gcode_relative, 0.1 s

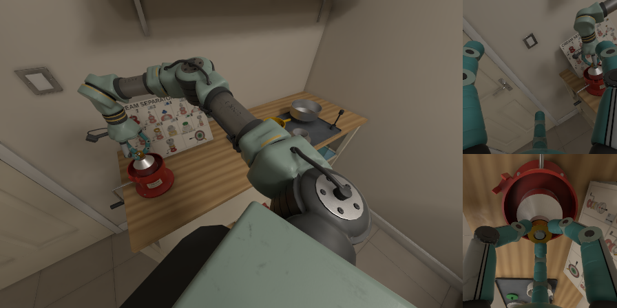R 616 -175 194, 0 -1 -100, 67 -74 1, 25, tips 0 -20 146, 18 10 146, -18 11 146. L 441 187 518, 80 -60 -9, -60 -80 3, 142, tips 0 82 147, 71 -41 147, -71 -41 147. Base. Head -52 45. Camera 76 -63 615, 43 -56 -71, -79 -62 0

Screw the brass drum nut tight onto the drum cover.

T1 G91 G1 X0.0 Y0.0 Z0.0 A-0.3 B-0.3 C-11.9 S9.2
